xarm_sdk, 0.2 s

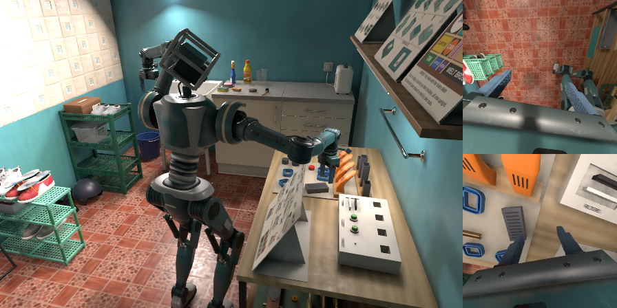R 273 -572 126, -1 0 -100, -72 -70 0, 67. L 314 475 412, 0 0 -100, 0 -100 0, 110. Base. Camera -1070 -838 870, 79 45 -43, 49 -87 -3
right.set_servo_cartesian([273.0, -572.0, 125.9, 179.9, 0.4, -45.9])
right.set_gripper_position(514)
left.set_servo_cartesian([313.8, 474.7, 412.1, -179.9, 0.0, -0.1])
left.set_gripper_position(850)
base.move(0.0, 0.0, 0.0)

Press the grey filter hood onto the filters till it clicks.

right.set_servo_cartesian([307.8, -541.4, 127.2, 180.0, 0.6, -51.3])
right.set_gripper_position(537)
left.set_servo_cartesian([313.9, 474.6, 411.5, -179.9, 0.0, -0.1])
base.move(-0.1, -0.1, 0.0)
